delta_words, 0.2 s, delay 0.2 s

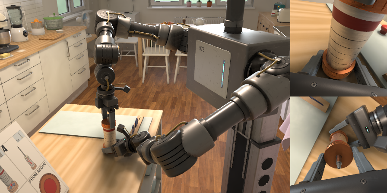R -163 558 1001, 0 100 0, 54 0 -84, 59. L -163 680 1001, -71 42 56, 62 0 78, 65. Base. Camera 696, -1 41 91, 100 2 0

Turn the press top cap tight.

R right 1 cw 1 open 19 L up 1 ccw 1 close 10
